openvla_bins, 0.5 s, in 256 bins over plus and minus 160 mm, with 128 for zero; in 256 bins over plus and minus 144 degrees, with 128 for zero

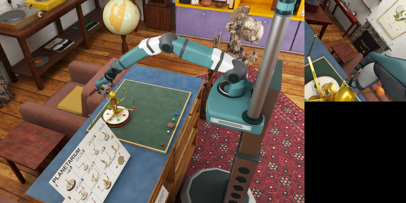R -301 -50 1624, 6 71 71, -97 -12 20, 10, tips 15 29 124, 15 65 126, 6 44 71. Base. Camera 1241, -4 -75 -66

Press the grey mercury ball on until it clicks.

127 121 124 128 128 128 3 128 133 128 129 120 127 128 128 129 128 128 128
